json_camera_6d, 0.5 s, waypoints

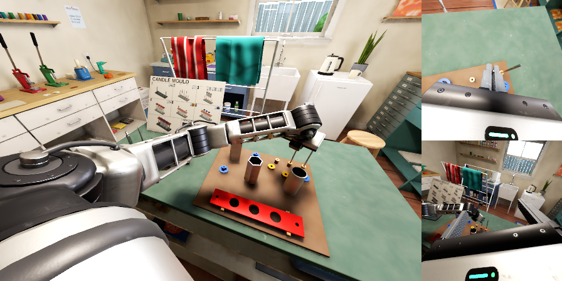R 354 -43 60, -1 -55 83, 91 -34 -22, 110. L 332 17 534, 46 33 83, 71 43 -56, 4. Base. Head 41 38. Camera 460, 0 -79 -61
{"right": {"position": [0.354, -0.043, 0.060], "rotation": [-0.405, -0.759, -0.509, 0.914, -0.343, -0.216], "gripper": 0.110}, "left": {"position": [0.332, 0.017, 0.534], "rotation": [0.540, -0.841, 0.036, 0.708, 0.431, -0.560], "gripper": 0.004}, "base": [0.000, 0.000, 0.000], "head": [0.719, 0.656]}

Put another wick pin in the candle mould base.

{"right": {"position": [0.354, -0.043, 0.060], "rotation": [-0.405, -0.759, -0.509, 0.914, -0.343, -0.216], "gripper": 0.110}, "left": {"position": [0.321, -0.027, 0.509], "rotation": [0.535, -0.844, 0.040, 0.715, 0.426, -0.555], "gripper": 0.000}, "base": [0.000, 0.000, 0.000], "head": [0.717, 0.656]}
